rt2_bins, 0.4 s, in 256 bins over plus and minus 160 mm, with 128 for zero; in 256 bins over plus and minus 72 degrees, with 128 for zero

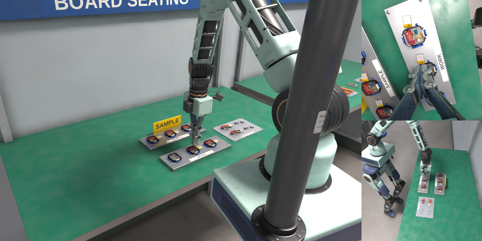R 489 12 854, 0 0 -100, -98 -18 0, 0. Base. Camera -343 435 1413, 82 -35 -46, -39 -92 3

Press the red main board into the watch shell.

0 128 138 119 128 128 133 255 128 128 128
